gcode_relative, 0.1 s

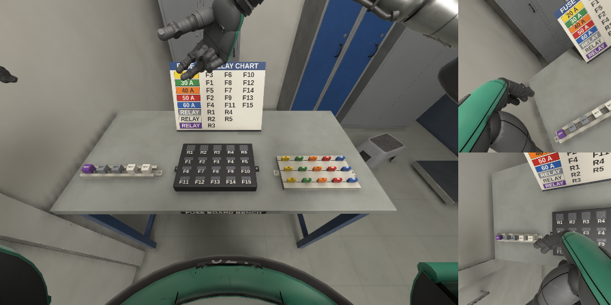R 432 103 432, -48 81 -34, 62 4 -78, 96, tips 15 -12 123, 24 105 124, 6 106 125, -10 40 67, -21 39 59. L 360 454 400, 0 0 -100, -100 -1 0, 96, tips 15 12 123, 21 -106 124, 4 -106 125, -13 -107 122, -28 -104 102. Base. Head 0 49. Camera 90 0 554, 64 0 -77, 0 -100 0

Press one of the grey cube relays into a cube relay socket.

T1 G91 G1 X4.4 Y-6.3 Z15.8 A6.2 B9.7 C-3.9 S96.0
